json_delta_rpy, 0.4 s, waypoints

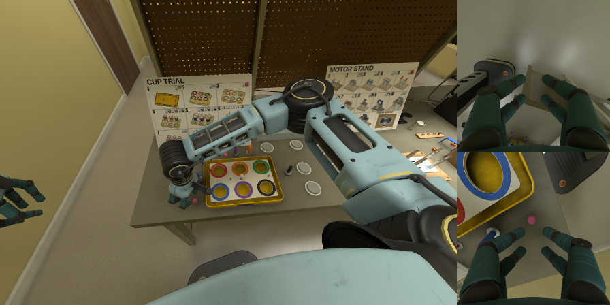R 372 45 56, 7 8 -99, -77 64 0, 26, tips 18 -21 130, 19 21 131, -19 21 131, -19 -21 131. L 409 421 161, 0 0 -100, 98 17 0, 24, tips 19 20 131, 19 -20 131, -19 -20 131, -19 20 131. Base. Head -18 52. Camera 125 -21 565, 58 -19 -79, -31 -95 0

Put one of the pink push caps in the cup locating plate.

{"right": {"position": {"x": 2.2, "y": -4.1, "z": -39.9}, "rotation": {"roll": 0.1, "pitch": -0.1, "yaw": -0.1}, "thumb": {"thumb_x": 0.0, "thumb_y": -0.5, "thumb_z": 0.1}, "index": {"index_x": 0.0, "index_y": 0.1, "index_z": 0.3}, "middle": {"middle_x": 0.0, "middle_y": -0.2, "middle_z": -0.1}, "ring": {"ring_x": 0.0, "ring_y": 0.8, "ring_z": -0.3}}, "left": {"position": {"x": 0.0, "y": -0.2, "z": 0.1}, "middle": {"middle_x": 0.0, "middle_y": 0.3, "middle_z": -0.5}, "ring": {"ring_x": 0.0, "ring_y": 0.0, "ring_z": -0.3}}}
